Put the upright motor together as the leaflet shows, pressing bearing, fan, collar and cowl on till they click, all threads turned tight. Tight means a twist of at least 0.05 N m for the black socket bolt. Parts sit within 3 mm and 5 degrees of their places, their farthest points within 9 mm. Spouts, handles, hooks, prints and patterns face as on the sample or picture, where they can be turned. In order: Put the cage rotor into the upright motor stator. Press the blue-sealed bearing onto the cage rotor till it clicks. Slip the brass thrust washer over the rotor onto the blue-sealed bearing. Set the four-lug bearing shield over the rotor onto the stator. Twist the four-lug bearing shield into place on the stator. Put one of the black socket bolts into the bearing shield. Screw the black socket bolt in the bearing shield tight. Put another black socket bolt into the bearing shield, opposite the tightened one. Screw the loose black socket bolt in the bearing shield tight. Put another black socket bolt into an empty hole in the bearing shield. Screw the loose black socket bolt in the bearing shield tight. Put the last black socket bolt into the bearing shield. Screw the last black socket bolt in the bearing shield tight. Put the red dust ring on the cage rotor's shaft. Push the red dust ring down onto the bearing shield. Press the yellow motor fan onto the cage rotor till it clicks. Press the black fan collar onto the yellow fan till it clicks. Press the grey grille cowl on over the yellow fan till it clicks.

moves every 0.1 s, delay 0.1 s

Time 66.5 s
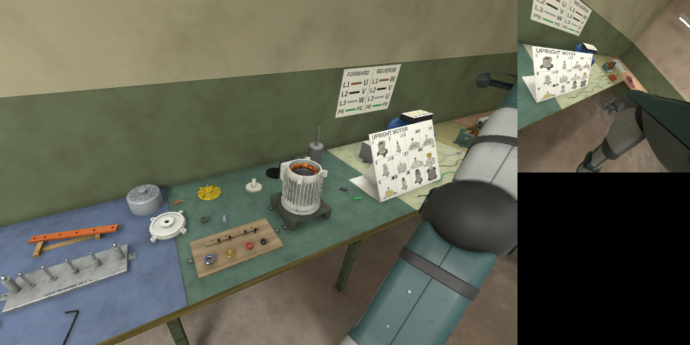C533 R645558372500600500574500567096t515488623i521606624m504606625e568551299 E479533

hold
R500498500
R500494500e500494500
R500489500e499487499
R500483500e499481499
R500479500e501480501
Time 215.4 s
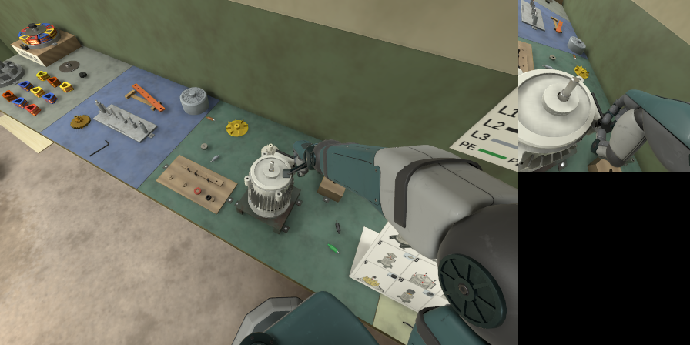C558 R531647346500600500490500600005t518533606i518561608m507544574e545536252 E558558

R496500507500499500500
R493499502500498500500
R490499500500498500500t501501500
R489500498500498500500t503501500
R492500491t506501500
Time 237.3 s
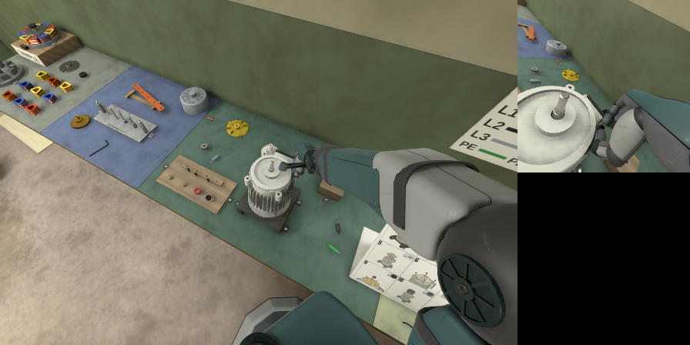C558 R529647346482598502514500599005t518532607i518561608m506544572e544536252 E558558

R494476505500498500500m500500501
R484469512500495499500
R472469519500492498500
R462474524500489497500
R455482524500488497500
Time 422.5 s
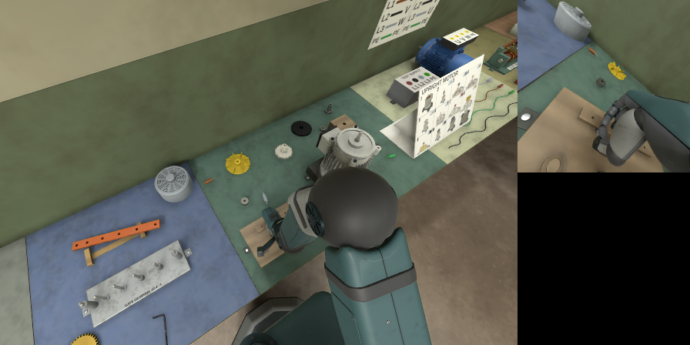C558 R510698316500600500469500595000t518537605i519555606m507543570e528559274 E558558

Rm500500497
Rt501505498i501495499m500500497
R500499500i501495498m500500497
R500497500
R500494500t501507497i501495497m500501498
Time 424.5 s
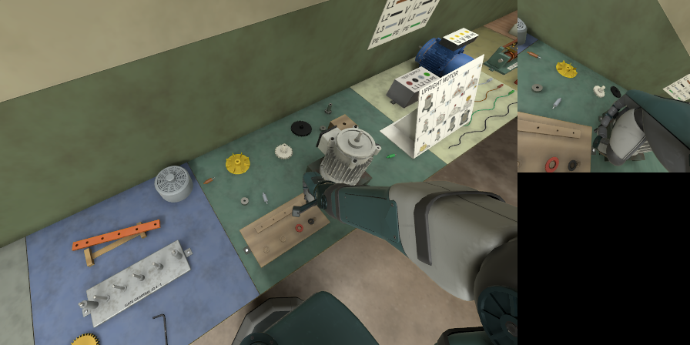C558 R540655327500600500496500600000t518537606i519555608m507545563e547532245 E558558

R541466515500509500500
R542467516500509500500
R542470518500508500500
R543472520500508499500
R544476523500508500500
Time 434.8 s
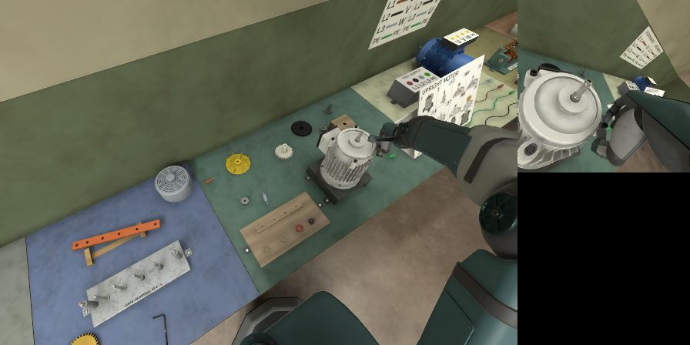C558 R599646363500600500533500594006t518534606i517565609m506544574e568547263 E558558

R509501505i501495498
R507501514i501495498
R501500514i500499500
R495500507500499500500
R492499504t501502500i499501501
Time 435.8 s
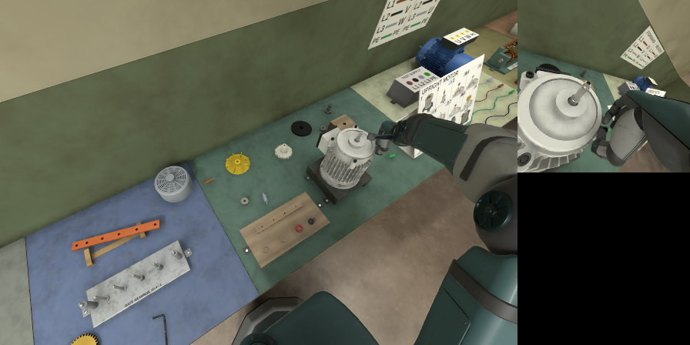C558 R598647364500600500532500595004t518534606i518561608m506544574e568548264 E558558

R510501495499502500500t500499500i500496498
R510501496t499499500i500495498
R509500505500501500500i500494498
R507500514
R502501513i500498500
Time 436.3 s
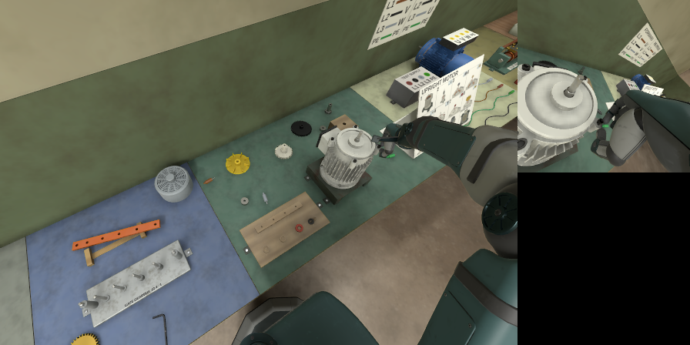C558 R601646364500600500534500594004t518533606i518561608m506544574e569548264 E558558

R495501507500499500500i500501500
R492500505t501501500
R491501504500499500500t503501500i500501500
R491502496500499500500
R493503487t504502499
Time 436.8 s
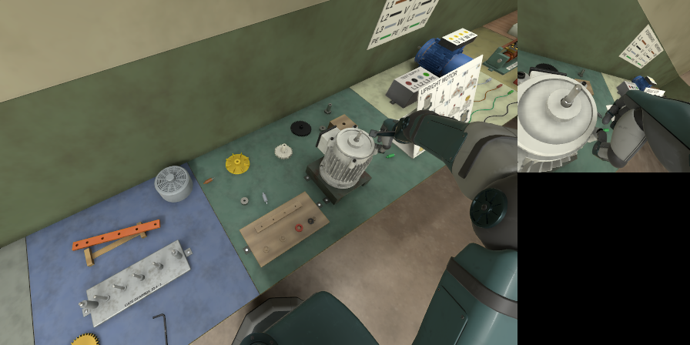C558 R599646367500600500533500594006t515532607i518561607m506544574e569550267 E558558

R499500486t501501499
R505499491500501500500t501500500
R510501494500502500500
R511501495500502500500t499500500i500495498
R508500500i500494498
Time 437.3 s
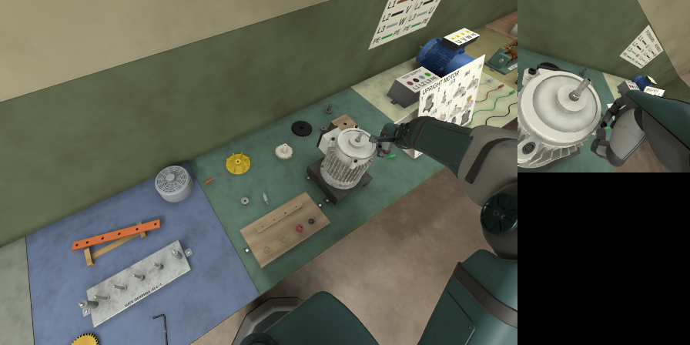C558 R599646362500600500533500594006t518533606i518565609m506544574e568547263 E558558

R504500506
R502500507
Ri500500501
Ri500501501
hold
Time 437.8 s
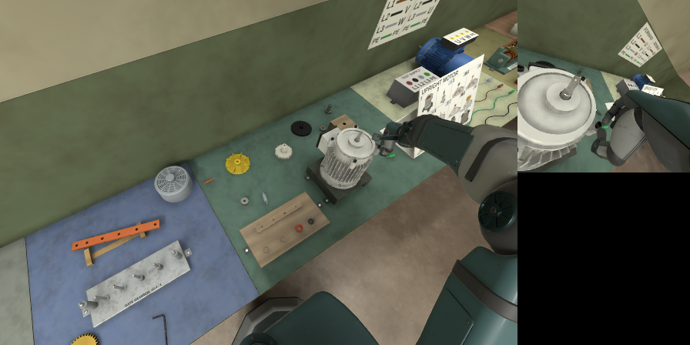C558 R602647364500600500534500594003t517533606i518560607m506544574e569548265 E558558

hold
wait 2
R502500504
R503500507
R499501507
R494500505500499500500
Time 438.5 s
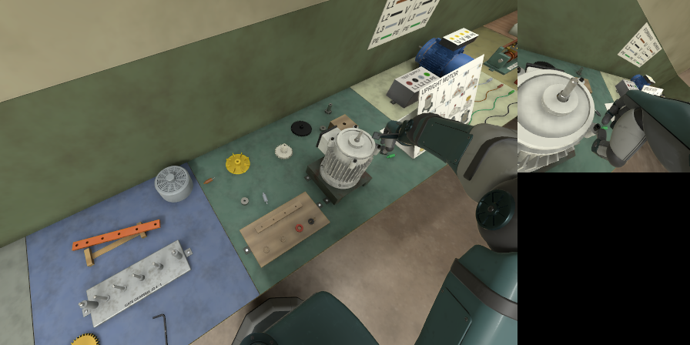C558 R602646366500600500534500594004t517533606i518561608m506544574e570549266 E558558

R491501505t502500500
R490501504500498500500t504500500
R490502496
R494503487t504501500
R500501486500501500500t502500500
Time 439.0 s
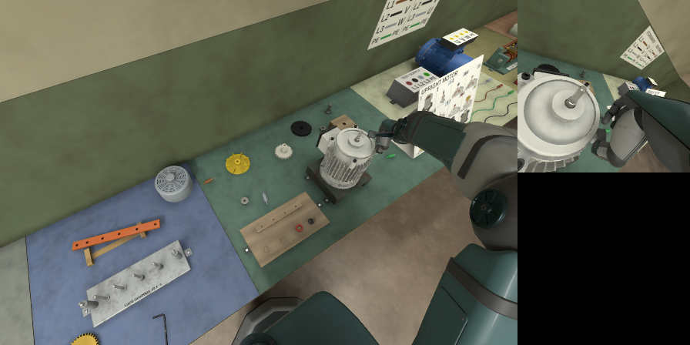C558 R598646366500600500532500595004t517533606i518561608m506544574e568549266 E558558

R505499492
R509501495500502500500t499500500i500497498
R511501496i500495497
R510501503i500495498
R508500513
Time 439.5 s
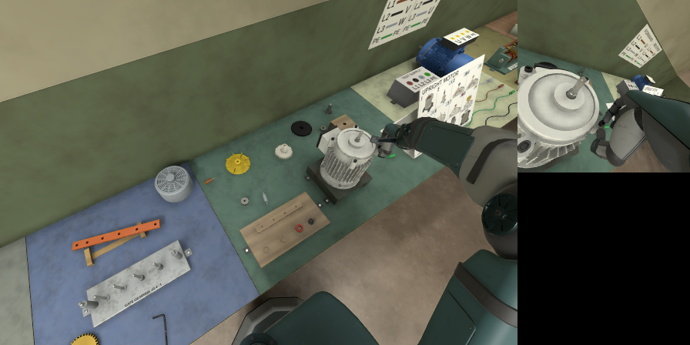C558 R600647362500600500534499594006t518533606i518564608m506544574e569547263 E558558

R501500514i500499500
R494500507500499500500
R491499504500499500500i500501501
R490500503500499500500t503502499i500501500
R491501495500499500500
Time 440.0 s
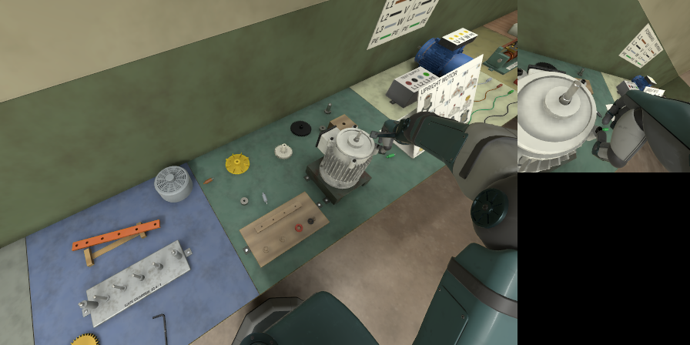C558 R600647367500600500533500594006t515531607i518561608m506544574e569550267 E558558

R494501487t503503498
R499500486t502502499
R505499492500501500500
R510500495500502500500t499500500i500496499
R511500496500502500500t499499501i500495499
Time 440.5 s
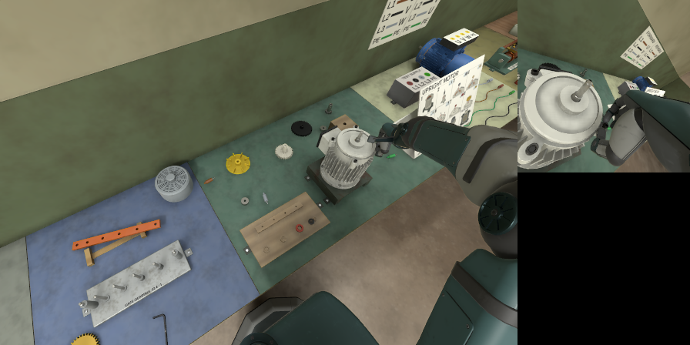C558 R599647363500600500533500595005t519534606i518565609m506544574e568547263 E558558

R509500504i500495499
R506501513i500495498
R501501513i500499499
R495500507500499500500
R492499504t500501499
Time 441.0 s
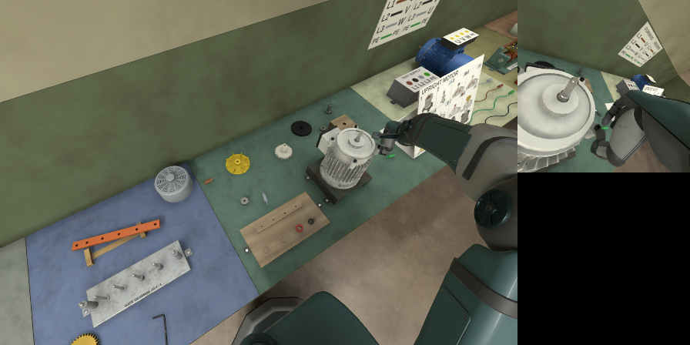C558 R602647366500600500534500594005t518532607i518560607m506544574e570550266 E558558

R491499503500499500500i500501501
R491500495500499500500t502502498
R493500487t502503498
R499500487
R505499492500501500500t501500500
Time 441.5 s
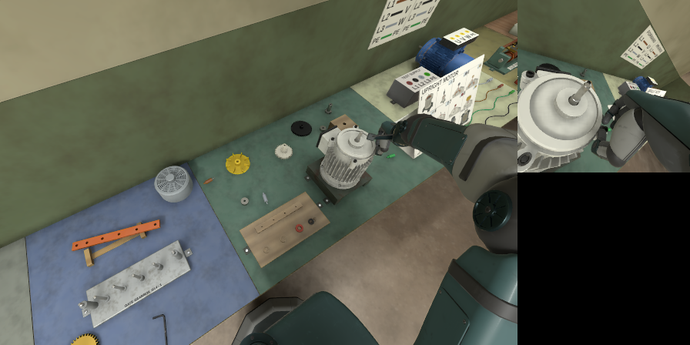C558 R598647364500600500532500595004t517533606i518561608m506544574e568548264 E558558

R510501495500502500500t500499501i500496498
R511501495500502500500t499499501
R507501500i500495498
R504501506i501495498
R502500506
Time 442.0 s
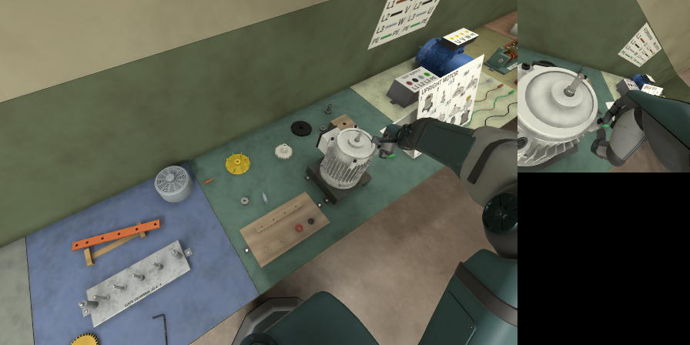C558 R601647363500600500534500594005t518533606i518562608m506544574e569548264 E558558

Ri500501500
hold
hold
hold
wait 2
R502500504
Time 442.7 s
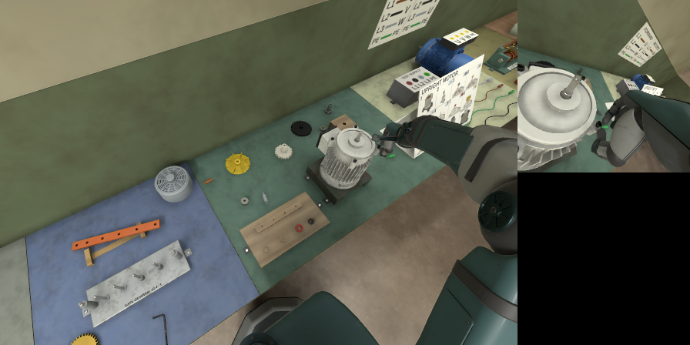C558 R602647364500600500534500594004t517533606i518561608m506544574e569548265 E558558

R503500508
R500501508
R494500505500499500500
R491500505500498500500
R490500503t504501499
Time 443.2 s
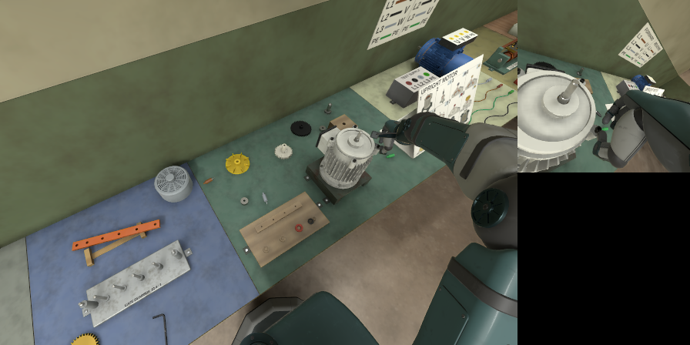C558 R601647367500600500533500594006t514531608i518561608m506544574e569550267 E558558

R491501495500499500500
R493501486t503503498
R499500486500501500500
R505499492
R509501494500502500500t500499500i500496499
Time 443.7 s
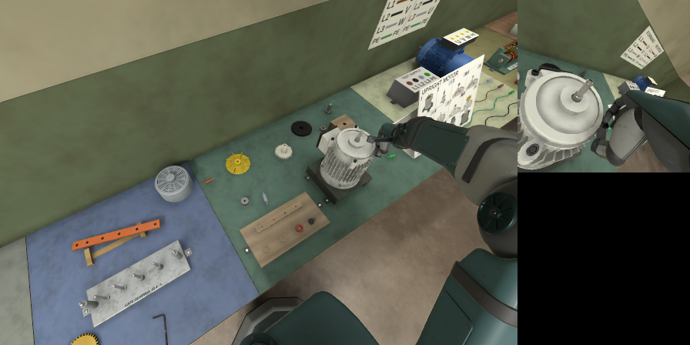C558 R598647363500600500533500594006t519534606i518565609m506544574e568547264 E558558

R510501496i500495498
R510501504i500494498
R508501514t499500501i501494498
R502500514i500498500
R495500507500499500500i500501500
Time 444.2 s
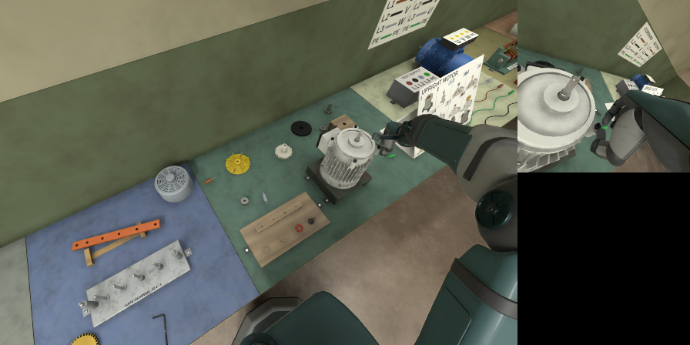C558 R602647366500600500534500594005t517532607i518559607m506544574e570549265 E558558

R491499504500498500500
R490500503t502502499i500501500
R491500495t503502498
R494500486t503503498
R499499485
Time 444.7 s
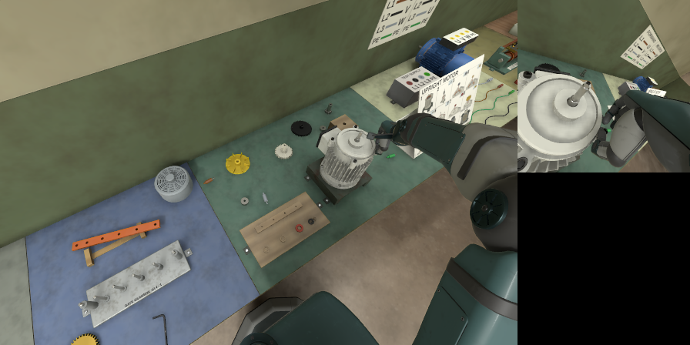C558 R598647365500600500532500595004t517533606i518561607m506544574e568549265 E558558

R505499491500501500500
R509501494t500499500
R510501496500502500500t499499501i500494498
R510501505
R508501514i501494498
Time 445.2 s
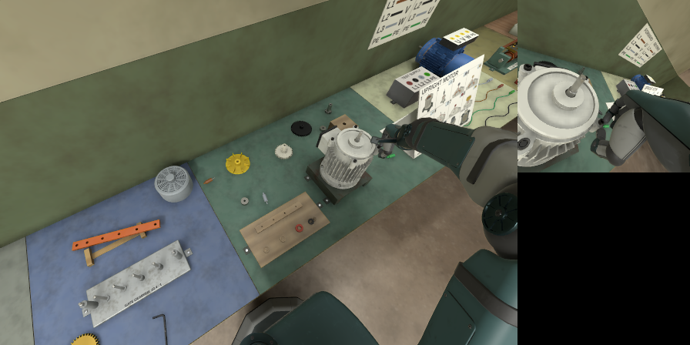C558 R601647363500600500534500594005t518533606i518563608m506544574e569547264 E558558

R502501514i500498499
R495500507500499500500i500501500
R491499504500498500500
R490500503t502502499
R491500495500499500500t503503498
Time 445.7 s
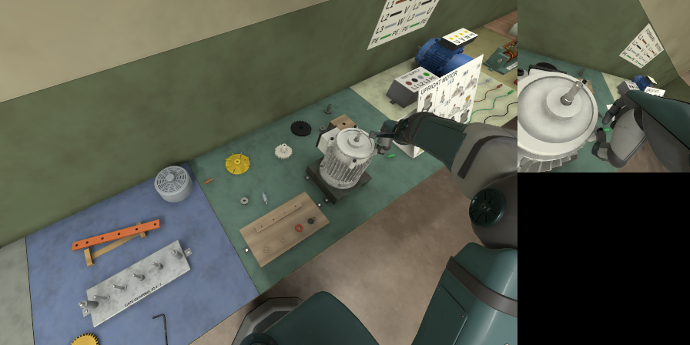C558 R600647367500600500533500594006t516531608i518561608m506544574e569550267 E558558

R493501486
R499500485
R505499491500501500500
R510501494500502500500i500497499
R510501495500502501500t500501499i501494497m500500499
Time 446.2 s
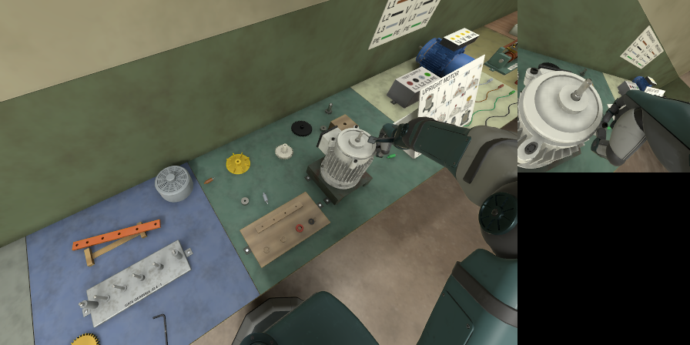C558 R599647363500600500533500594005t518534606i518565609m506544574e568547263 E558558

R507501500t500502499i501494497m500500497
R504501506i501494497
R503500506500500500500t500502499m500500497
Rt500502499i500497499m500500497
Rt499497502i499502502m500500502
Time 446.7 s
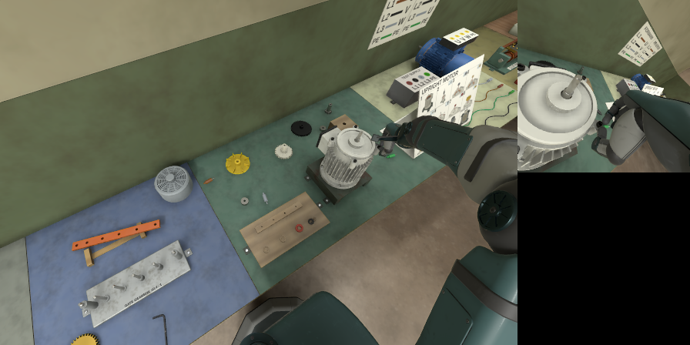C558 R602647364500600500534500594000t518536605i519559606m506544571e569548265 E558558

Rm500500502
hold
R500500500m500500502
hold
Rm500500502
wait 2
R502500504
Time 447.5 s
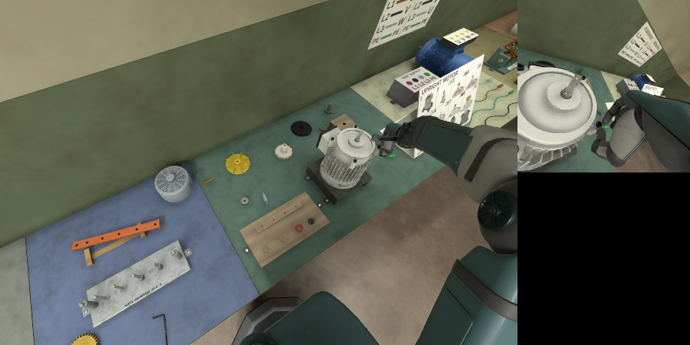C558 R602647364500600500535500594004t517533607i518561608m506544574e569549265 E558558

R503500508
R499500507500499500500
R494499505
R491500504500498500500
R491500503t503502499
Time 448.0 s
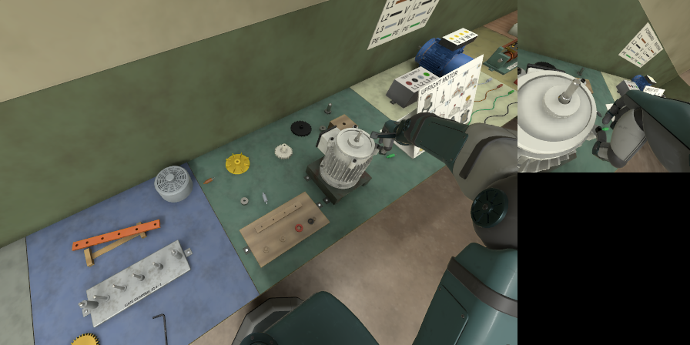C558 R601647367500600500533500594006t515531608i518561608m506544574e569550267 E558558

R492500495500499500500t503502498
R493500487t503503498
R499500486
R505500492500501500500
R509501494500502500500
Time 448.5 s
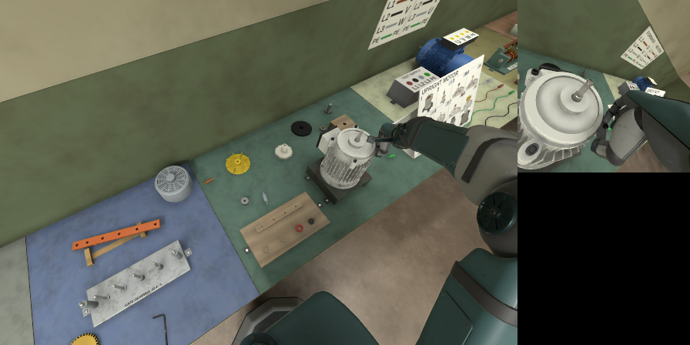C558 R598647363501600500532500595006t519534606i517565609m506544574e568547264 E558558

R510501496500502501500t499499500i501495498
R509501504i501495498
R507501513t499499501i501495498
R502500513500499500500i500498500
R496500507i500501500
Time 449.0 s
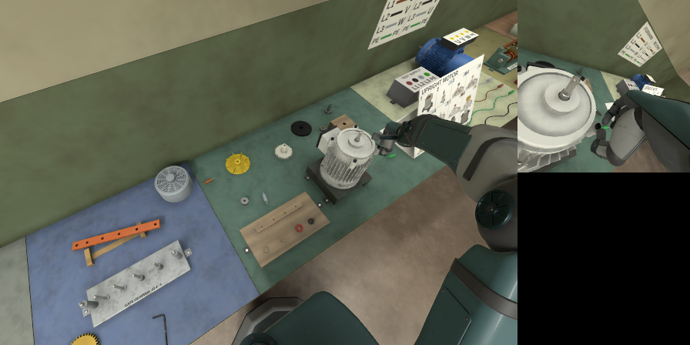C558 R602647366500600500534500594005t518532607i518560607m506544574e570549265 E558558

R492499504500498500500
R491500503
R491500495t502502498
R493500487t502503498
R499500487t501501499
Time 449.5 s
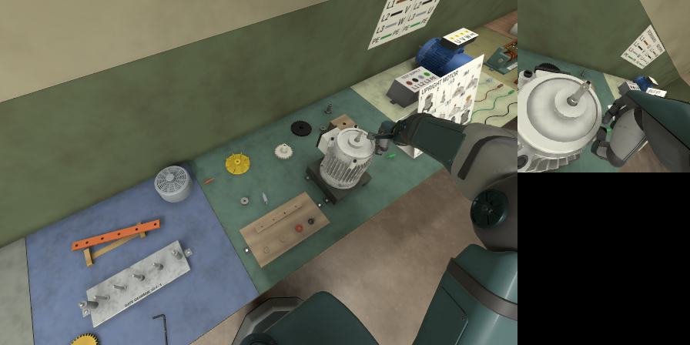C558 R598647365500600500532500595004t517533606i518561607m506544574e568549266 E558558

R505500492500501500500
R510501494500502500500
R511501495i500495499
R509500504500501500500i500494499
R507501514
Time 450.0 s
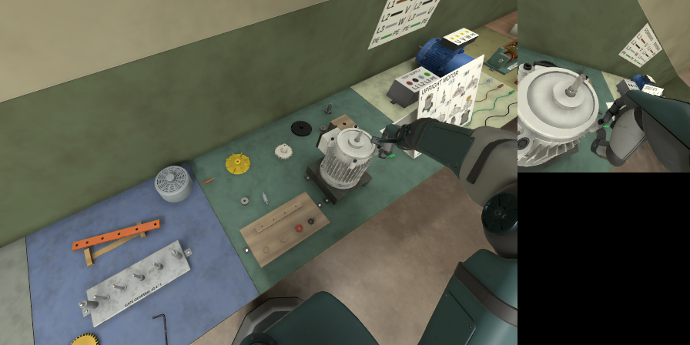C558 R601647363500600500534500594005t518533606i518563608m506544574e569547264 E558558

R502500514i500499500
R495500507500499500500t499500500i500501500
R492500504
R491501503500498500500
R491502496t503502499
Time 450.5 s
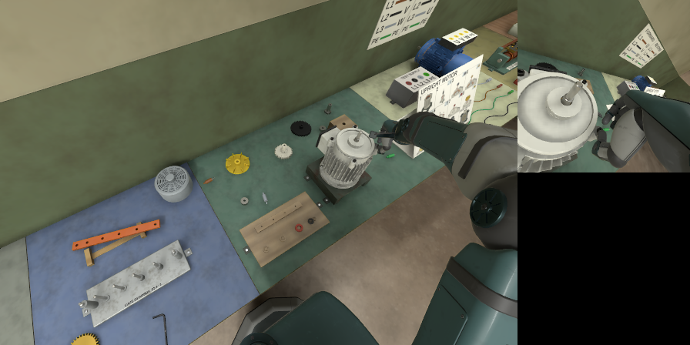C558 R600647367500600500533500594005t516532607i518561608m506544574e569550267 E558558

R493502488
R500500487500501500500
R505499491t501499501
R510501494500502500500
R512501494
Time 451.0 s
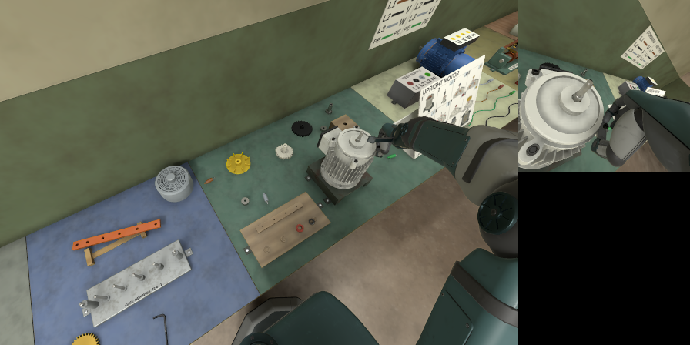C558 R599647363501600500533500595005t518534606i518565609m506544574e568547264 E558558

R510500499i500495498
R505501505t499500500
R501500506i500498500
Ri500500501
Ri500501500
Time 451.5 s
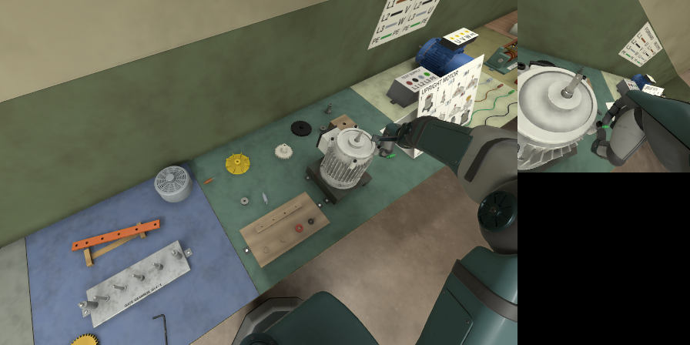C558 R601647364500600500534500594004t517533606i518560608m506544574e569548265 E558558

Ri500501500
hold
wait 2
R497500503499495497500
R493500505498490494500
R494500503498488493500
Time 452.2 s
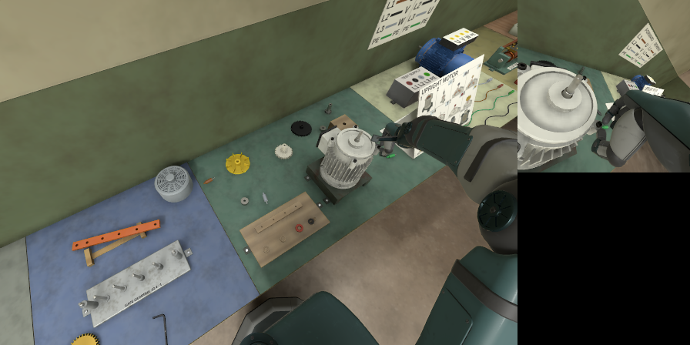C558 R601647364502600500531500595004t517533606i518561608m506544574e569549265 E558558

R497500501498489492500
R499500500498489492500
R499500500499489492500
R499500500499489491500
R499499500499489492500
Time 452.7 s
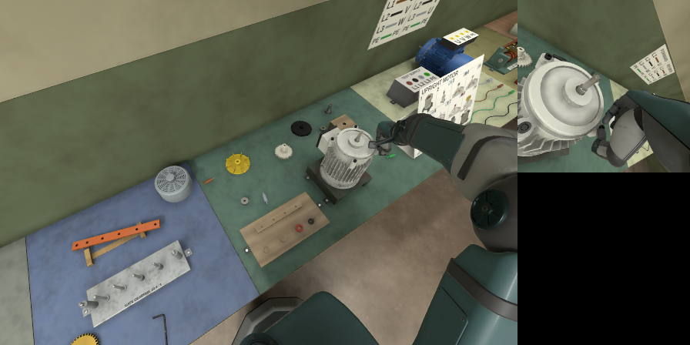C558 R600647365517599498511500599004t517533606i518561608m506544574e568549266 E558558

R499499500500493495500
hold
hold
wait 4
Rt500505500i500495500
hold
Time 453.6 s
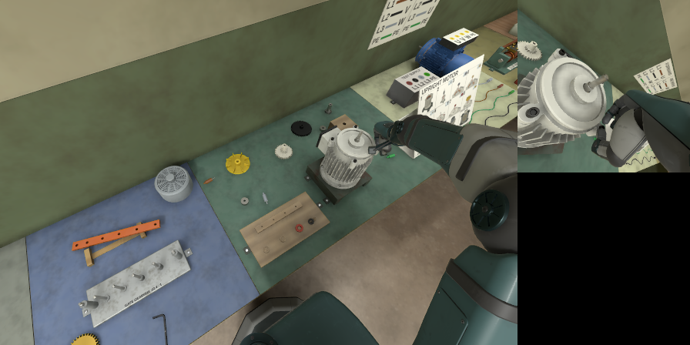C558 R600647365524597500500500600004t517533606i518561608m506544574e567548265 E558558

Ri500495500
Rt500497500i500497500
Rt501503497i501494497m500500499
Rt502512492i503487491m500500497
Rt503520487i505481485
Rt503521486i505479484m500500497
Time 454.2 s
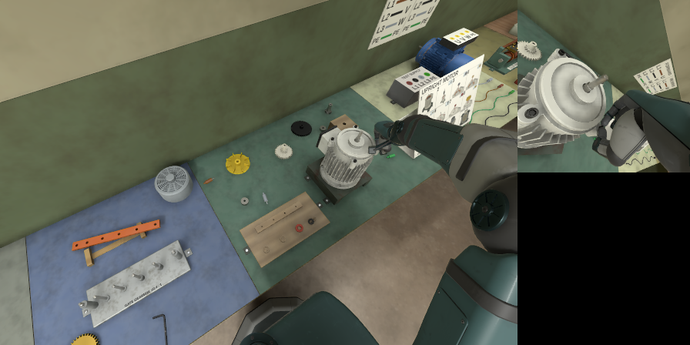C558 R600647365524597500500500600000t518536606i518557608m506544573e567548265 E558558

Rt503522485m500500497
Ri505480486m500500497
Rm500500497
Rm500500497
hold
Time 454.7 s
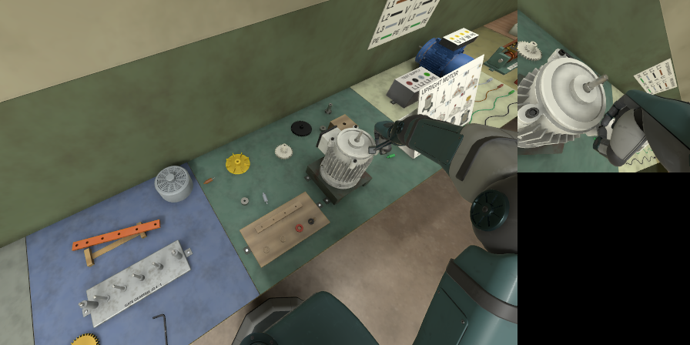C558 R600647365524597500500500600000t517536606i519556608m506544568e567548265 E558558

Rm500500497
hold
hold
Rm500501498
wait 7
R500501500500501501500
R501501500500504503500
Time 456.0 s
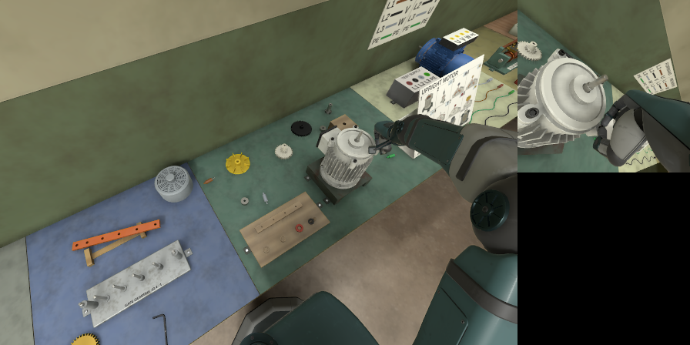C558 R600647365524597500501500600000t517537606i519556608m506545563e567548265 E558558

R501501500500505504500
R501501500500506504500
R501501499500506505500
R501501499501506505500
R501501499501506504500
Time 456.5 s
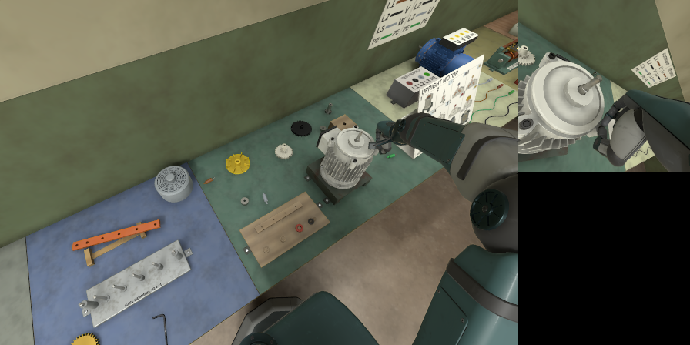C558 R600647365517599498510500599000t517537606i519555608m506545563e568549266 E558558

R501501499501506504500
R501501499501506504500t504522484
R501501499501506504500
R501501499500506505500
R501501499501506505500
